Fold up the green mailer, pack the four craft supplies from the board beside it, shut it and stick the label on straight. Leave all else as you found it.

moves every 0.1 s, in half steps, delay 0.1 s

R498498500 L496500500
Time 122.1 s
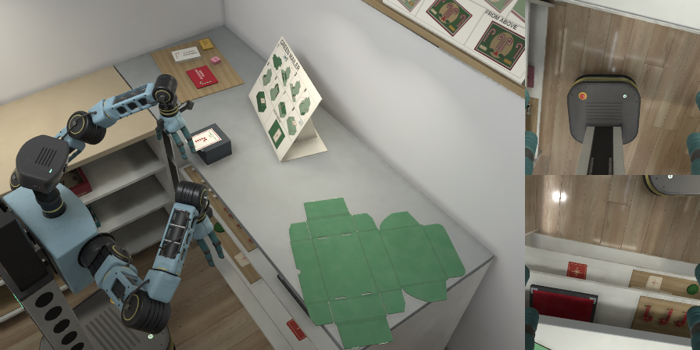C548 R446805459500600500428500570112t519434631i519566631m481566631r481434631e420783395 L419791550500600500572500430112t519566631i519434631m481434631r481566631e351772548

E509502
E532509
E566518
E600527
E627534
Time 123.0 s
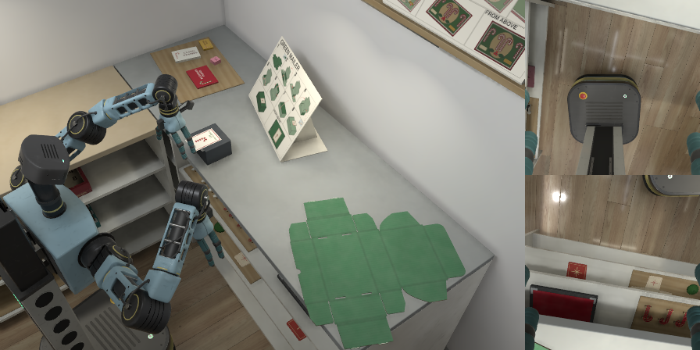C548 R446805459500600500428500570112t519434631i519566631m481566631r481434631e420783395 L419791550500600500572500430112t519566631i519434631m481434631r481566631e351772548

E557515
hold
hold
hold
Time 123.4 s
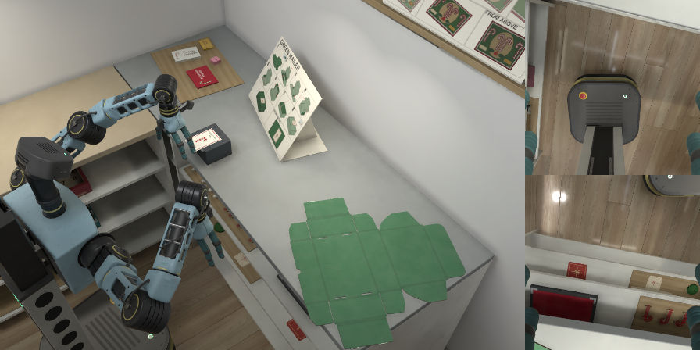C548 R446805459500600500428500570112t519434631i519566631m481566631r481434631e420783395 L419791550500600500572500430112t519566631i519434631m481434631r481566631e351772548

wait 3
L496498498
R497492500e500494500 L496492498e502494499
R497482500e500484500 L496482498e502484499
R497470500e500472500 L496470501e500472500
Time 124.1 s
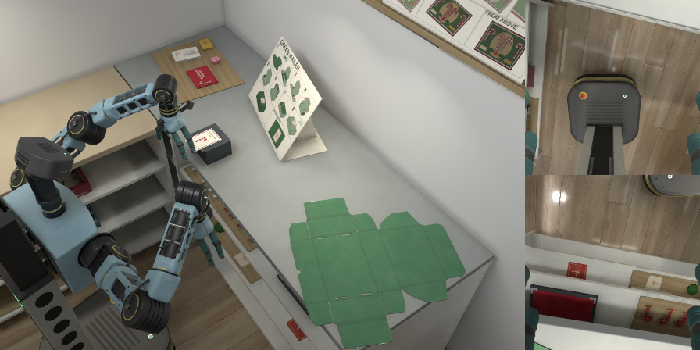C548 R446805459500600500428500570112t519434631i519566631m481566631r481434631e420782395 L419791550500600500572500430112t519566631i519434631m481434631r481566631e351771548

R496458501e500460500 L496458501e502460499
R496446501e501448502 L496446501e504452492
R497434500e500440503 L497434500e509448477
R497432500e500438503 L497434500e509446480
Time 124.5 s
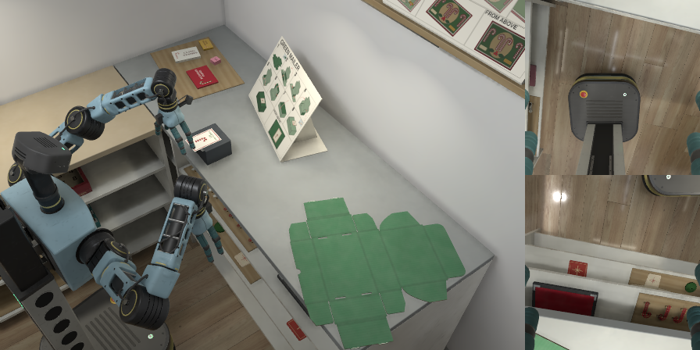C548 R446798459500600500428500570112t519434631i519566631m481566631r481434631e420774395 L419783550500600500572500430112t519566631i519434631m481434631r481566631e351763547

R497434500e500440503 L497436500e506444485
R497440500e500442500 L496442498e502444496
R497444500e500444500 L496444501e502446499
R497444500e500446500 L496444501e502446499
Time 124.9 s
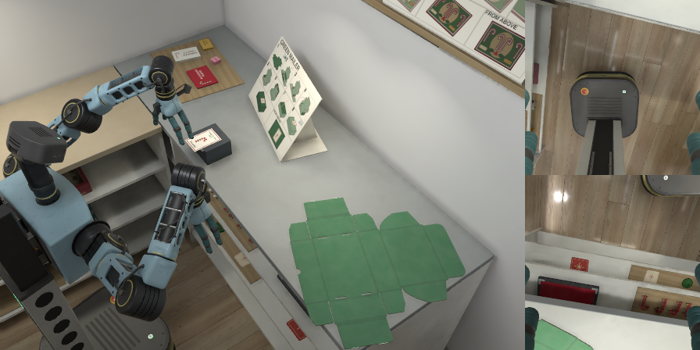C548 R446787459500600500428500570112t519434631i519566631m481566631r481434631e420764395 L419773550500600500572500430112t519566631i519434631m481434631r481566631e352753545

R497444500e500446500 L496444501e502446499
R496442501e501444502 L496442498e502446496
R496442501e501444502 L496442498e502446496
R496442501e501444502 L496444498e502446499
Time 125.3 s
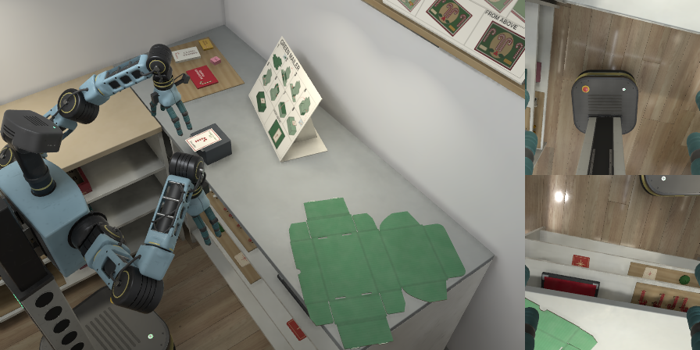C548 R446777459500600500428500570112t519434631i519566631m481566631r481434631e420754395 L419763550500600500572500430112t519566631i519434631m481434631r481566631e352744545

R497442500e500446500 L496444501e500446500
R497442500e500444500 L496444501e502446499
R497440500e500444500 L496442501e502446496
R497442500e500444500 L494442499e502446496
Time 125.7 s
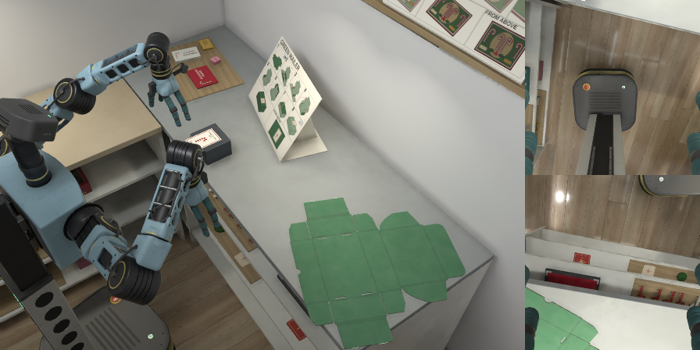C548 R446768459500600500428500570112t519434631i519566631m481566631r481434631e420744395 L419754550500600500572500430112t519566631i519434631m481434631r481566631e352734545

R497444500e500446500 L494446499e500448500
R497448500e500448500 L494448499e501450502
R497448500e500450500 L497448500e503450500
R496450501e503452497 L496452501e499448511
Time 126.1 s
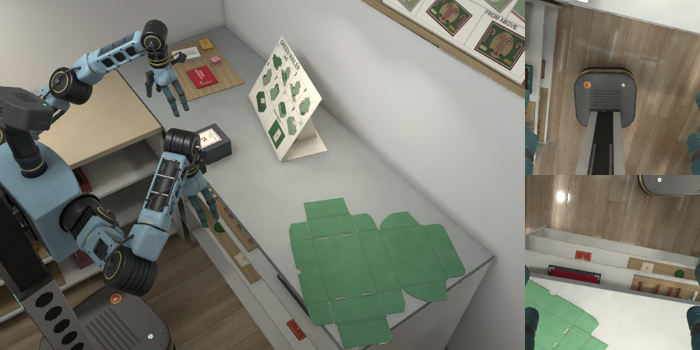C548 R446759459500600500428500570112t519434631i519566631m481566631r481434631e420735395 L419745550500600500572500430112t519566631i519434631m481434631r481566631e352725545

R496458501e505458496 L496460498e494450521
R496472501e503470497 L494472499e495464519
R497484500
hold
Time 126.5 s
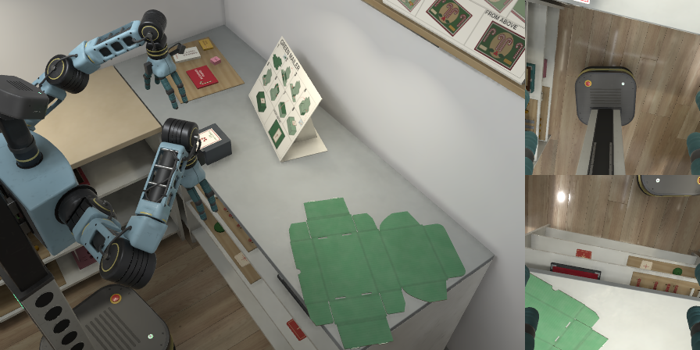C548 R446752459500600500428500570112t519434631i519566631m481566631r481434631e421730395 L419738550500600500572500430112t519566631i519434631m481434631r481566631e351718548

hold
hold
hold
hold
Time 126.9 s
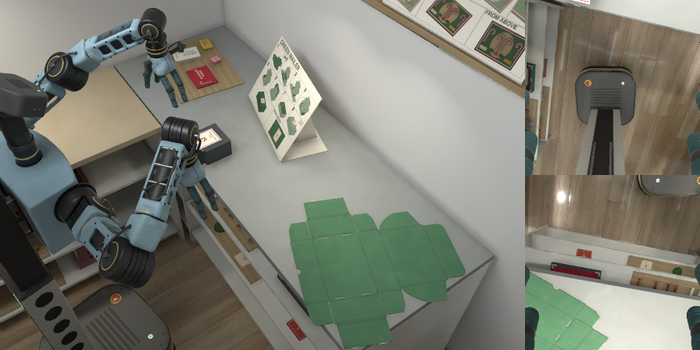C548 R446752459500600500428500570112t519434631i519566631m481566631r481434631e420729395 L419738550500600500572500430112t519566631i519434631m481434631r481566631e351718548

B501498499
B504492496
B508484492
B512476489
B515468485
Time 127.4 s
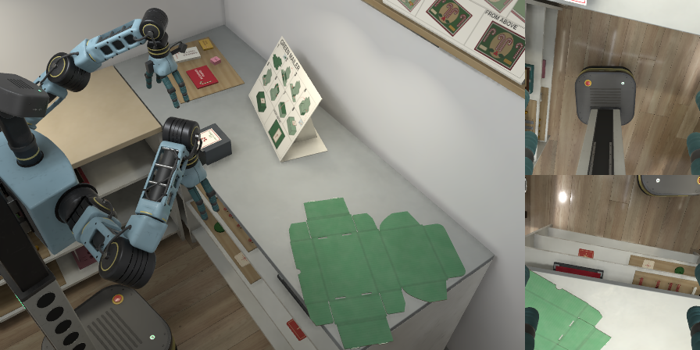C548 R449751456500600500429500571112t519434631i519566631m481566631r481434631e425729391 L423738548500600500571500429112t519566631i519434631m481434631r481566631e358718545

B519460481
B522453478
B524448476
B526443474
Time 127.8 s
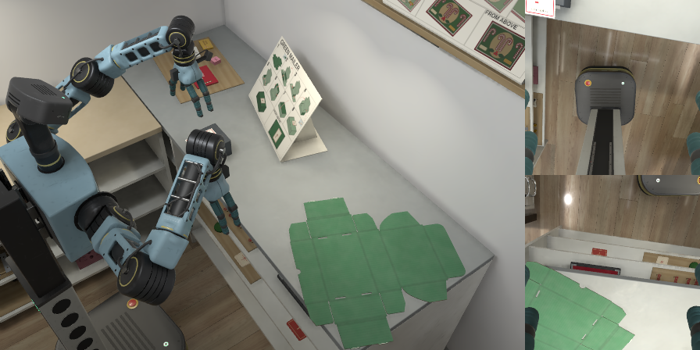C548 R466752443500600500433500575112t519434631i519566631m481566631r481434631e439729379 L446738536500600500567500426112t519566631i519434631m481434631r481566631e382718537

B528440471
B529437470
B529436470
B530435470
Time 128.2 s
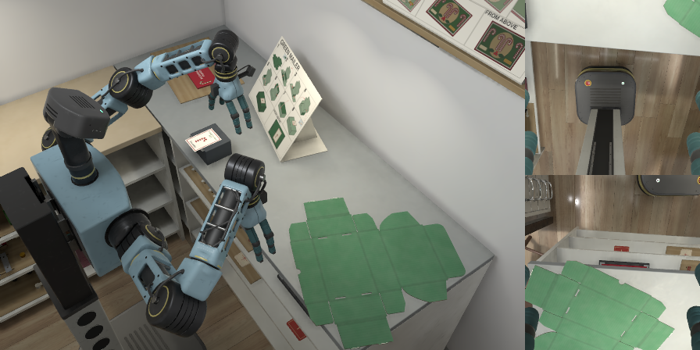C548 R489752422500600500440500580112t519434631i519566631m481566631r481434631e457730360 L476738517500600500561500420112t519566631i519434631m481434631r481566631e413718522

B530436470
B529438471
B527442472
B525446474
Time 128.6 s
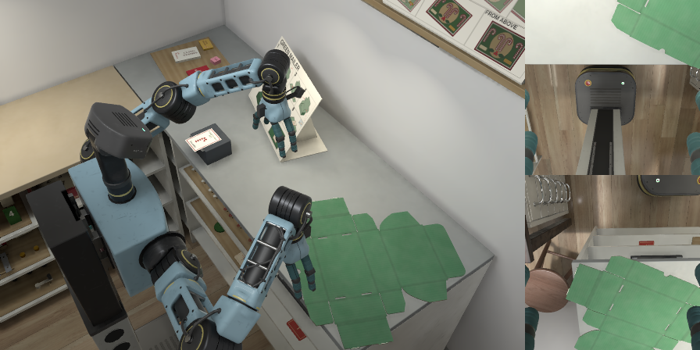C548 R511752399499600500446500584112t519434631i519566631m481566631r481434631e473729340 L507738494500600500554500416112t519566631i519434631m481434631r481566631e442718506

B522451477
B520457480
B517464483
B514472486
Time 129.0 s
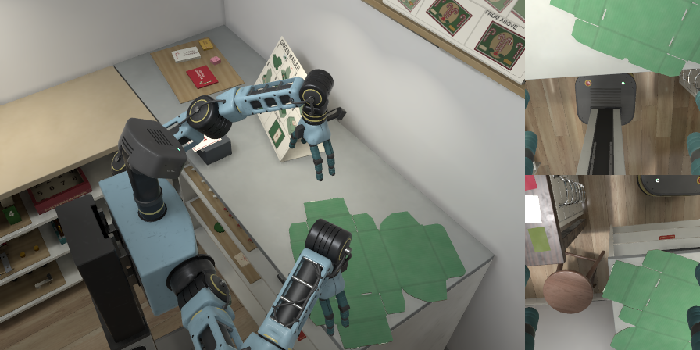C548 R526752380499600500452500588112t519434631i519566631m481566631r481434631e483729325 L527738475500600500548500412112t519566631i519434631m481434631r481566631e463718493

B510480490
B506488494
hold
hold
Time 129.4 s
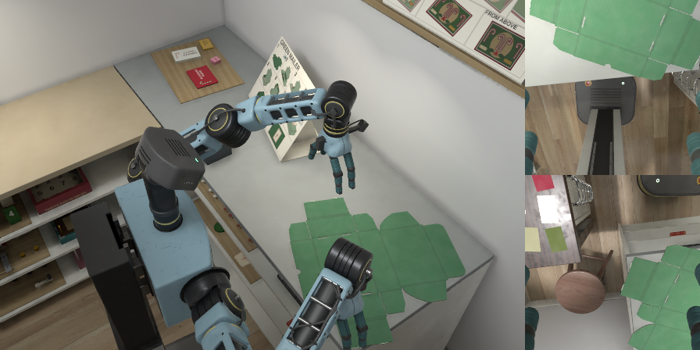C548 R532752372499600500454500589112t519434631i519566631m481566631r481434631e486729320 L535738468500600500546500411112t519566631i519434631m481434631r481566631e469718488

L492500502
hold
hold
hold
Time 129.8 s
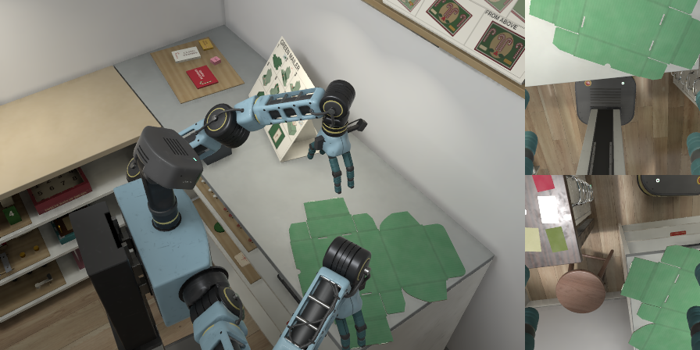C548 R531752373500600500454500589112t519434631i519566631m481566631r481434631e487729320 L535738468500600500546500411112t519566631i519434631m481434631r481566631e469718487

hold
hold
hold
R499500502500502500500
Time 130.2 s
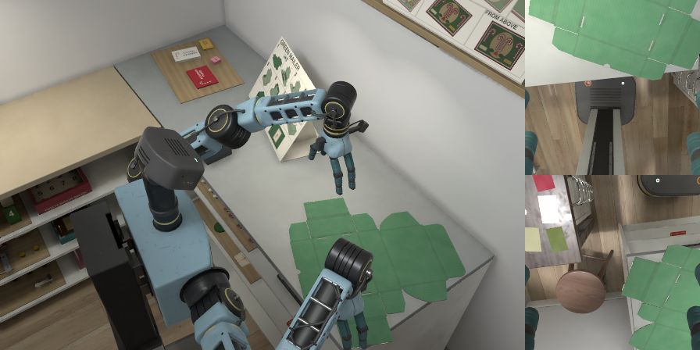C548 R531752373500600500454500589112t519434631i519566631m481566631r481434631e486729320 L535738468500600500546500411112t519566631i519434631m481434631r481566631e469718488

R509506501500506496500
R522512502501516491500
R537520505501526484500
R553526505501538477500
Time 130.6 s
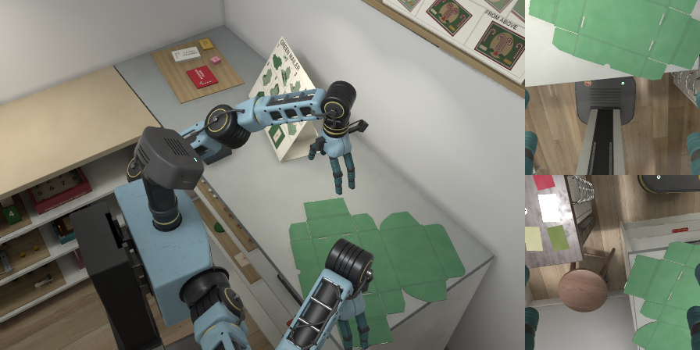C548 R534753373502600500459501591112t519434631i519566631m481566631r481434631e487730320 L535738468500600500546500411112t519566631i519434631m481434631r481566631e469718487

R570534506503546469500e509514496
R586540507507554459500e512520496
R600542506511558453500e513524494
R613542508518562445500e512522496
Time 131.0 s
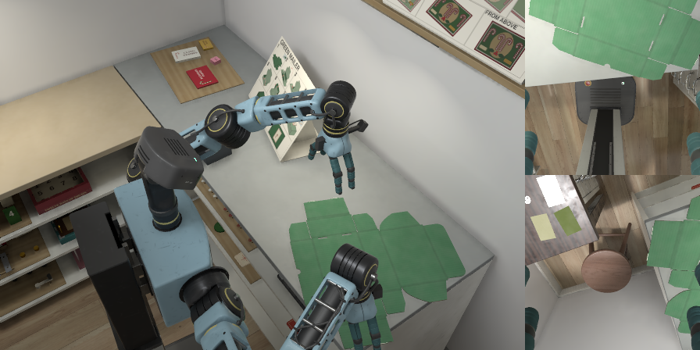C548 R547759374520598499485504599112t519434631i519566631m481566631r481434631e489732320 L535738468500600500546500411112t519566631i519434631m481434631r481566631e469718487

R620538512524562439500e511524493
R623534519531560432500
R622528532541552427500
R613520550550540425500
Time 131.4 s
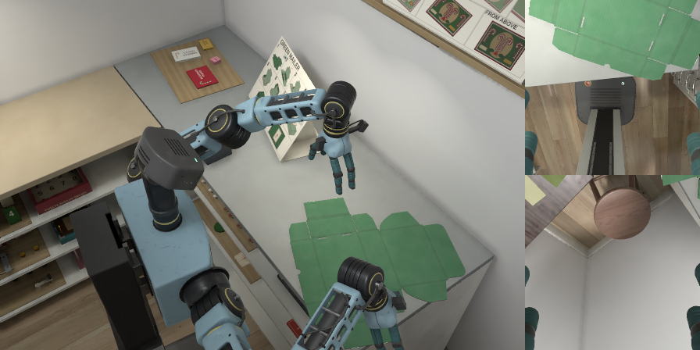C548 R568766375551586499521489597112t519434631i519566631m481566631r481434631e491735319 L535738468500600500546500411112t519566631i519434631m481434631r481566631e469718488

R597512575563524426500e514528497
R576504605574504431500e515530498
R551492636586478438500e517534499
R527470659590452448500e523544501
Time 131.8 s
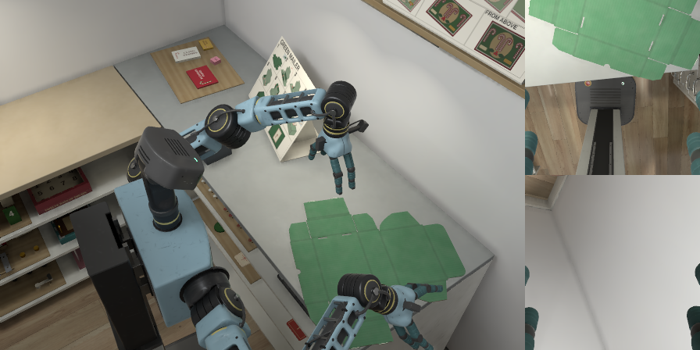C548 R586768388581556515521447582112t519434631i519566631m481566631r481434631e495741319 L535738468500600500546500411112t519566631i519434631m481434631r481566631e469718487

R505448664587432456500e528548504
R483430655577418464500
R460428638568408467500
R433438621558400472500
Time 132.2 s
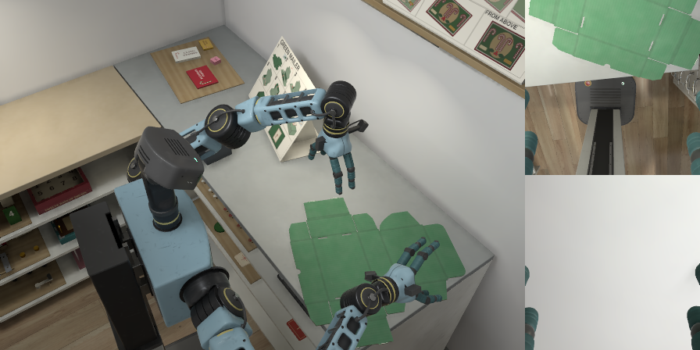C548 R587759415575517563480414547112t519434631i519566631m481566631r481434631e500750320 L535738468500600500546500411112t519566631i519434631m481434631r481566631e469718487

R403462605544394476500
R368498594525386483500
R341544584499384487500
R335590571469392490500
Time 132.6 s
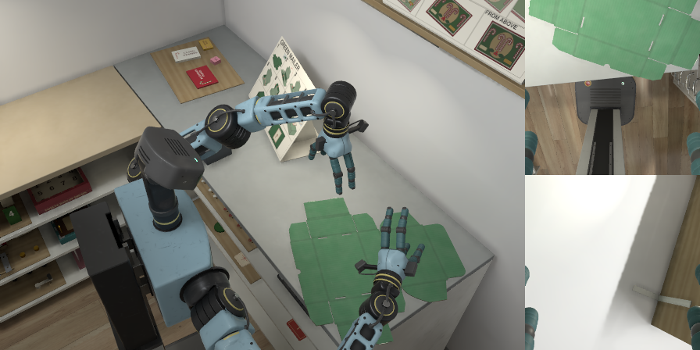C548 R570752434526491596453412504112t519434631i519566631m481566631r481434631e507760324 L535738468500600500546500411112t519566631i519434631m481434631r481566631e469718488

R348626553443408493500
R378650532423426491500
R411662510409444490500
R445666489400462486500e543528548
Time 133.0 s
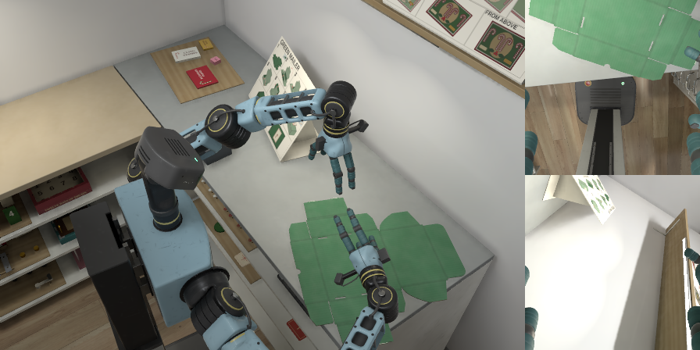C548 R545774442475520595447415505112t519434631i519566631m481566631r481434631e513767330 L535738468500600500546500411112t519566631i519434631m481434631r481566631e469718487

R479660473396480482500e540526549
R512644458395496476500e539524551
R541622450398512471500e538518552
R564594443405526464500e536512551
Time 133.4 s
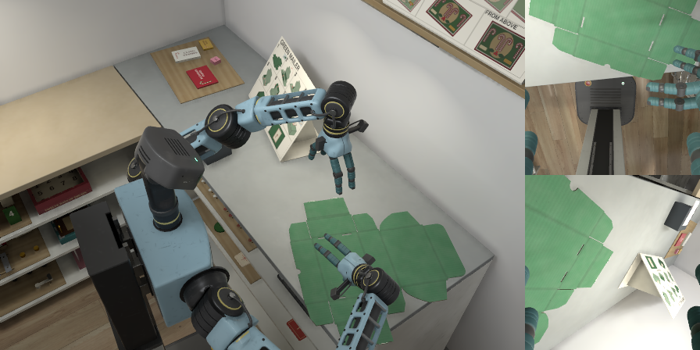C548 R542801437470570564437435542112t519434631i519566631m481566631r481434631e520771338 L535738468500600500546500411112t519566631i519434631m481434631r481566631e469718488

R577568442412536459500e533508549
R584540442423542454500e529506547
R585516447434548451500e528502546
R582496452444550450500e524502544
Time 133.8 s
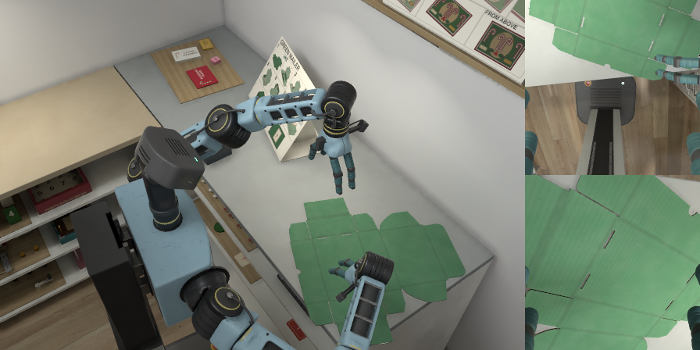C548 R556814426498597526440478577112t519434631i519566631m481566631r481434631e524772345 L535738468500600500546500411112t519566631i519434631m481434631r481566631e469718488

R576482458454548450500e522500540
R566472463462544452500e518502535
R554466470471540456500
R543464477480536461500
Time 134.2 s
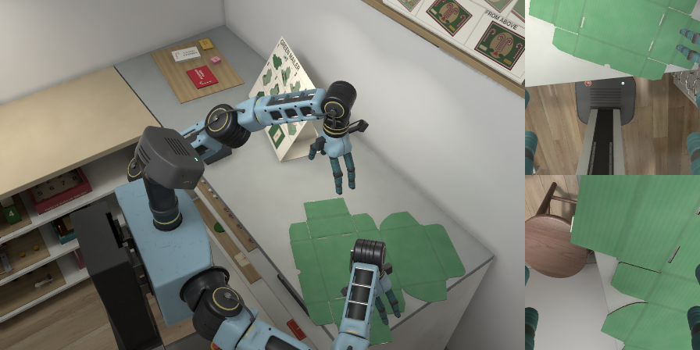C548 R570811418527596496462514591112t519434631i519566631m481566631r481434631e527772351 L535738468500600500546500411112t519566631i519434631m481434631r481566631e469718487

R533466481485530467500
R523472486488522474500
R514480492492514483500
hold
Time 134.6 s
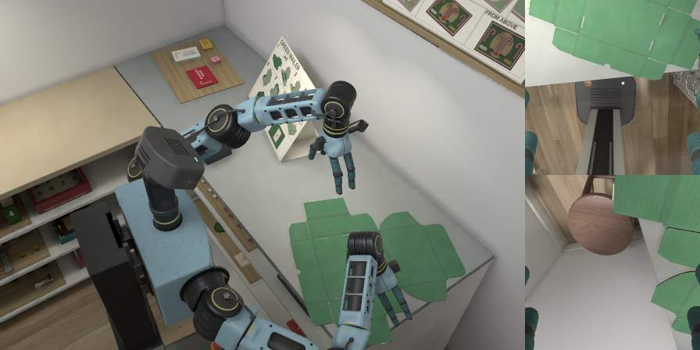C548 R576806415542589482482528594112t519434631i519566631m481566631r481434631e529771354 L535738468500600500546500411112t519566631i519434631m481434631r481566631e469718487

hold
hold
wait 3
R494496501
hold
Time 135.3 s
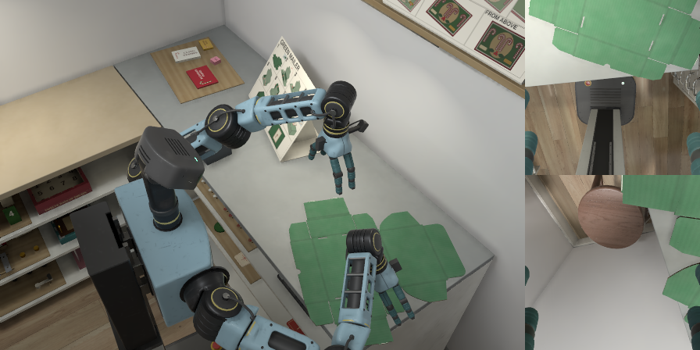C548 R577805415544588480484529594112t519434631i519566631m481566631r481434631e529771354 L535738468500600500546500411112t519566631i519434631m481434631r481566631e469718487

hold
hold
R502510501t500502500i500498500m500498500r500502500 L510540530506504494500t500498500i500502500m500502500r500497500
R509522501t500512500i500488500m500488500r500512500 L524580560512510489500t500495500i500505500m500505500r500495500
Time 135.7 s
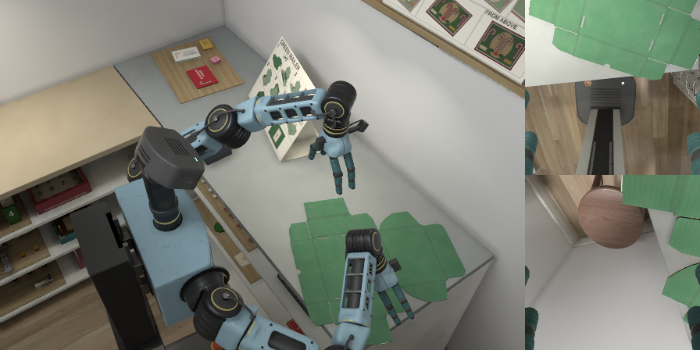C548 R576805414544588480484529594112t519434631i519566631m481566631r481434631e529771354 L535739468501600501545500411112t519566631i519434631m481434631r481566631e469718489

R513532501 L535614586515514484500t500495500i500505500m500505500r500495500
R516536505t500511500i500489500m500489500r500511500 L538622593516514482500t500495500i500505500m500505500r500495500
R515536502t500511500i500489500m500489500r500511500 L539622591516514482500t500497501i500505501m500505501r500495501
R514534500t500511500i500489500m500489500r500511500 L539620588516514482500t500491502i500514503m500514503r500486503
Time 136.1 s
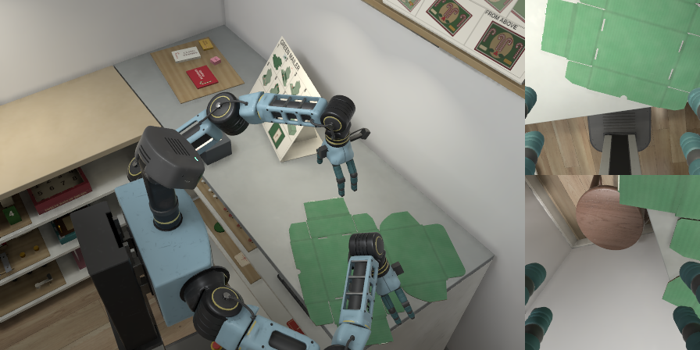C548 R579811415544588480484529594089t519448631i519553631m481553631r481447631e529773355 L543759484510599510539505408103t519560631i519440631m481440631r481560631e468723507

R515534498501500498500t500511500i500489500m500489500r500511500 L539618588517516480500t500497501i500504501m500504501r500496501
R514534500t500500499i500499500m500499500r500501500 L538620590517516480500t500493501i500510502m500510502r500490502
R515534502t500507500i500488500m500488500r500512500 L539620591517516480500t500504498i500494498m500494498r500506498
R515534502t500503500i500496500m500496500r500504500 L539622591517514480500
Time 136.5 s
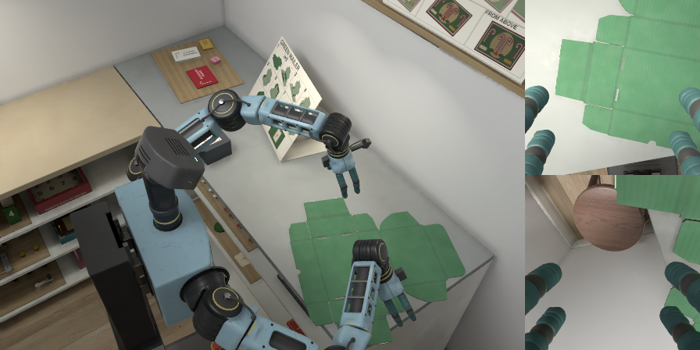C548 R582818415544588480484529594073t519456631i519545632m481545632r481455632e529775355 L550779498522596518531511406089t519554633i519448633m481448633r481552633e467731518

R516534501i500497499m500497499r500503499 L539620591517514480500
R514534500t500506499i500493499m500493499r500507499 L539620591517514480500
R514534500t500500499i500500499m500500499r500500499 L539620591517516480500t500501500e503556525
R513534501499500497500t500499500 L539622591519516481500
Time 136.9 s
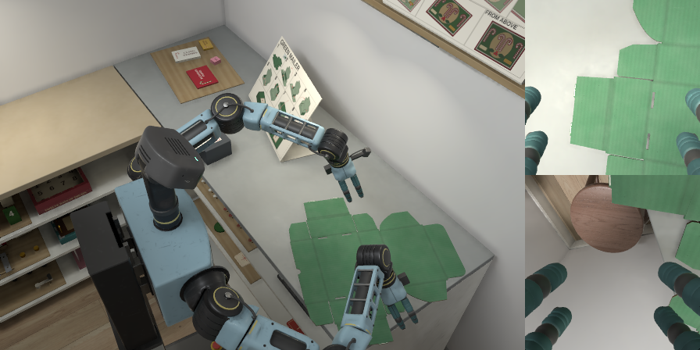C548 R585824415544588480484529594059t519463631i519537631m481537631r481463631e528777356 L557800514533591525525517405101t519559631i519442631m481442631r481558631e466740524

R516534501i500503500m500503500r500497500 L541622592519516481500
R515534502 L541620592517514480500
R516534501 L541620592518514478500
R513532501 L537612587518514478500
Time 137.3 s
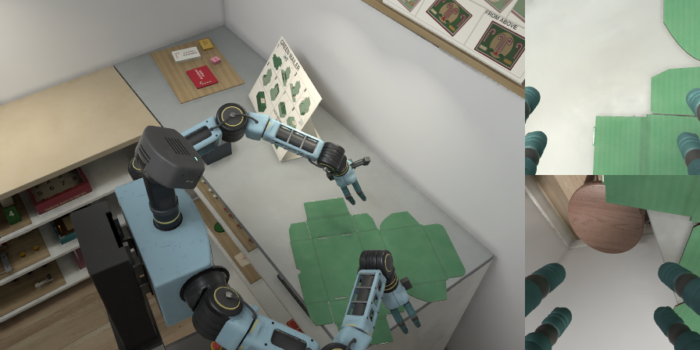C548 R588830415545587480485530594064t519460631i519540631m481540631r481460631e528779358 L565821529544584530518524405102t519559631i519441631m481441631r481558631e468752526

R508520498 L525580561
R503510499 L512540534508506491500
hold
hold
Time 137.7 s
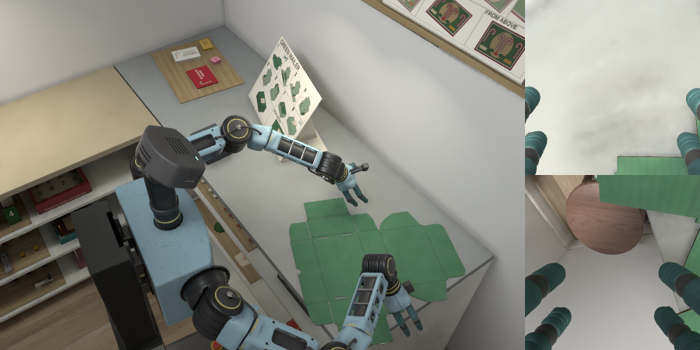C548 R590833415545587480485530594065t519460631i519540631m481540631r481460631e528780359 L569831537551580533515529405102t519559631i519441631m481441631r481558631e469759525

hold
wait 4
L496496500
hold
hold
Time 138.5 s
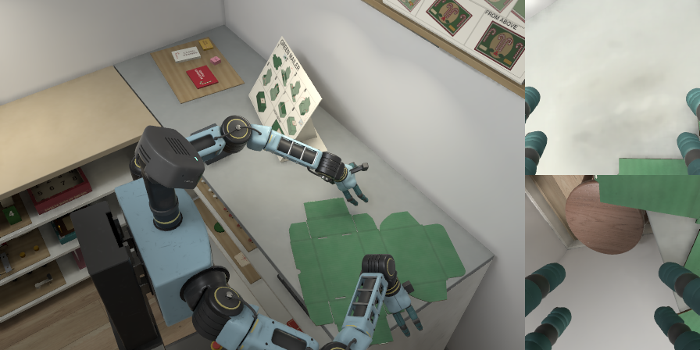C548 R590833415545587480485529594065t519460631i519540631m481540631r481460631e528780359 L569831537551579533516529406102t519559631i519441631m481441631r481558631e469759525

hold
R495518504 L497520501
R494538506 L497540498
R493550507 L495550497
R492544505 L494544494
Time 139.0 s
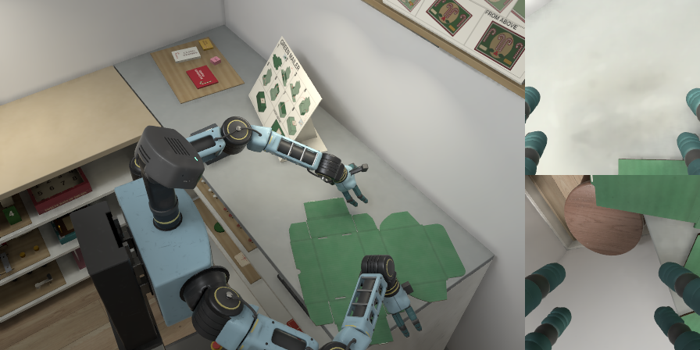C548 R589837416545587480485530594065t519460631i519540631m481540631r481460631e528782360 L569835537551579533516529406102t519559631i519441631m481441631r481558631e469762523

R489526507 L483528489
R483512508 L469512485500496500500
R479502515500498500500 L446502492500490504500
R476500520499494502500 L428500502499486509500r500501500
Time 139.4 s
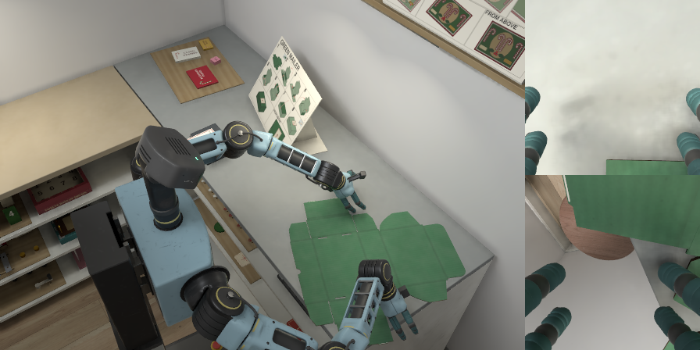C548 R588841417545587480485529594063t519460631i519539631m481540631r481460631e527783360 L566839535551579533517529406102t519559631i519441631m481441631r481558631e468762525

R475500529501488503500 L415502515497482512500
R473500535500484504500 L410502519496480514500e468468539
R473500540500482504500i500503501 L407502520496478514500
R472500541498480503500 L407502517498478515500
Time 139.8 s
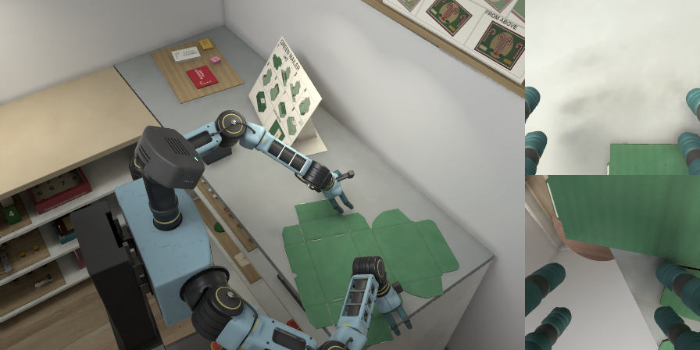C548 R584841422545588483478529593062t519460631i519538631m481540631r481460631e528784362 L553839537543583537524529407102t519559631i519441631m481441631r481559631e462756533

R471500543498480503500i500504501 L408502515498478515500
R471500543498480503500i500506500 L408502515495478516500
R472500541498482503500i500507500 L409502513495478516500e457498534
R473500542500482504500i500508500 L409502513495478516500e454506535
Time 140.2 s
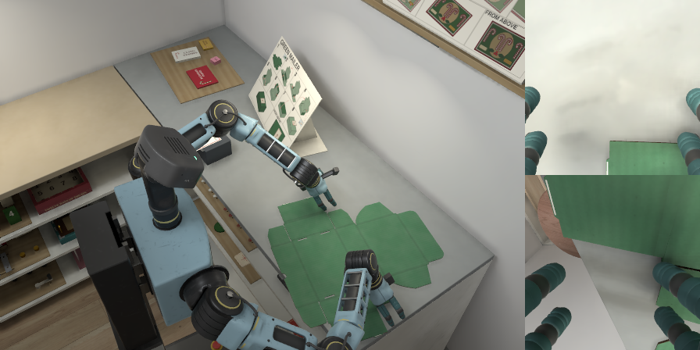C548 R579841429544589487467530590061t519460631i519536631m481540631r481460631e528784365 L537840540532586539534529410102t519559631i519441631m481441631r481558631e455753539

R472500541500484504500i500509500 L408502511496478514500e454502532
R473500540498484503500 L413502511496478514500r500502499
R479500529499488502500i500510500 L436502507496484510500r500503499
R488500516 Lr500504499
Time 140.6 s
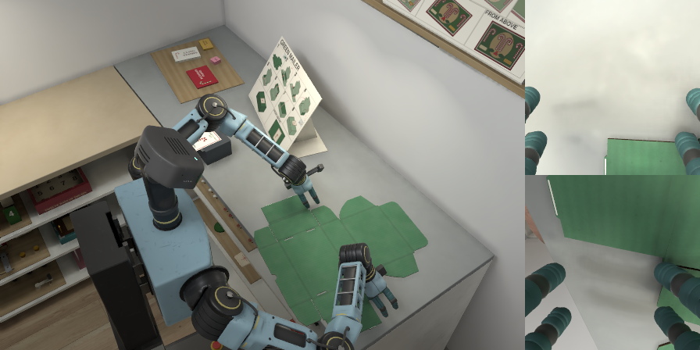C548 R575841435544590491458530586062t519460631i519537631m481540631r481460631e528786368 L522840542521589540542529414102t519559631i519441631m481441631r481556632e448753544

Ri500510500 Lr500505499
Ri500511499
Lr500506498
Ri500512499
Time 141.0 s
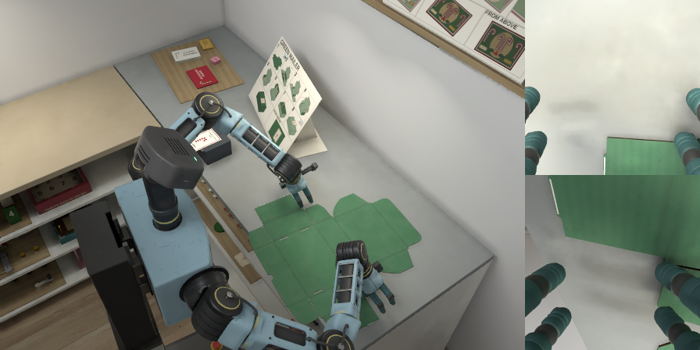C548 R574841437544590491456529585062t519460631i519538631m481540631r481460631e529786368 L520840542518590540544529415102t519559631i519441631m481441631r481556632e447753544

Lr500507498 B496500505
Lr500508498 B483501517
Ri500513500 B468501533
Ri500516500 Lr500507498 B459501543
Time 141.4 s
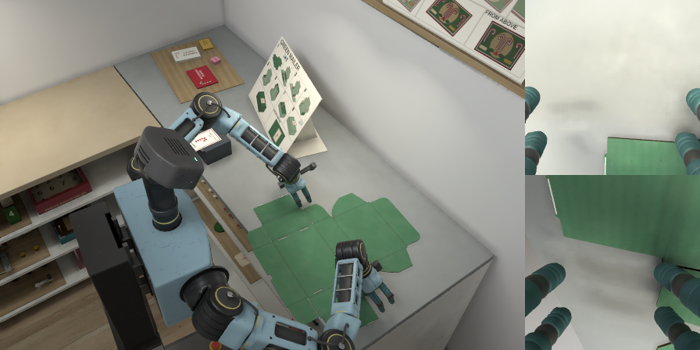C548 R572842440543590493454529584059t519460631i519535630m481540631r481460631e525785370 L514840543516590540547528416102t519559631i519441631m481441631r481558631e436753543

Ri500518500 B462501541
Lr500505499 B474501527
Lr500501500
Ri500504500 Lr500497501
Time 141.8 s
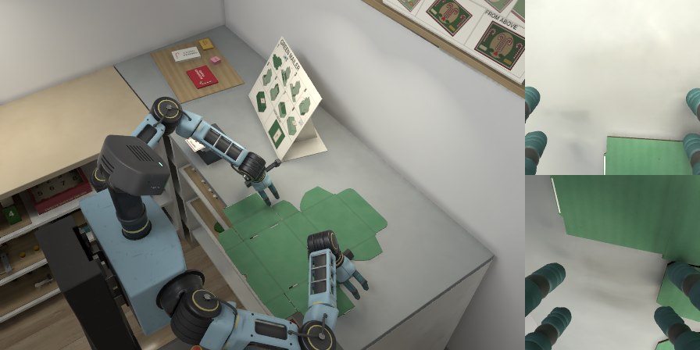C548 R555840447545589497446530579073t519460631i519548631m481540631r481460631e519786374 L487839545514590542555528421102t519559631i519441631m481441631r481564630e417753538

Ri500502500 Lr500496501
Ri500500501 Lr500497501
Ri500498501 Lr500498501
Ri500496501
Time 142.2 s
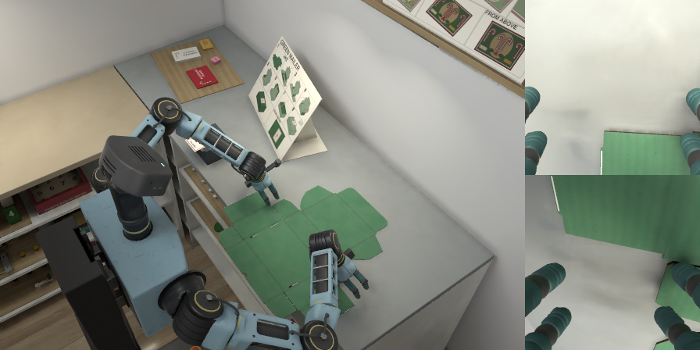C548 R556840448543590498445528579073t519460631i519548630m481540631r481460631e520785374 L489840545513590541554528421102t519559631i519441631m481441631r481561630e417753538

Ri500495501 Lr500497501
Ri500494501 Lr500496501
Ri500493501
Ri500491501
Ri500490501 Lr500495502
Ri500489501
R501498498502500501500i500488501 L501496498500500500500
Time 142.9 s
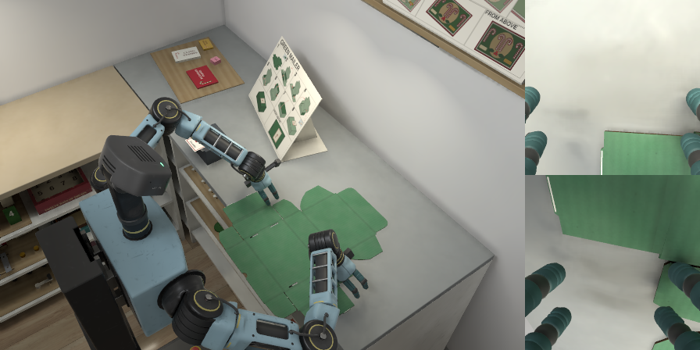C548 R556841448543590498446528579070t519460631i519545631m481540631r481460631e520785374 L489840545513590541554528421102t519559631i519441631m481441631r481561631e417753538

R507476504506502505500i500488501 L504476493498494499500r500494502
R514450509514502509500i500491501 L507452485497484497500
R520442511524506515500i500499500 L508450468493468496500r500498500
R521454509533508519500i500504499 L507466451489454494500r500502499
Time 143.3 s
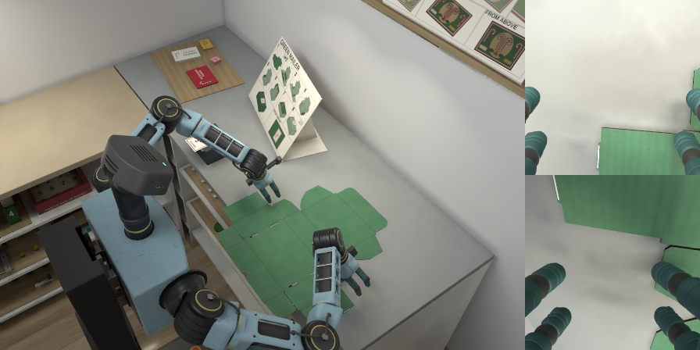C548 R558835450539592503446520581059t519460631i519534632m481540631r481460631e520784372 L491834543511591539561525424102t519559631i519441631m481441631r481556632e417751538

R527472512544510526500 L507488431484438492500r500503499
R531482515551510532500i500504499 L509500420480426489500
R538484520564512539500 L510506410476418488500
R542486521571514543500 L509506407476416488500
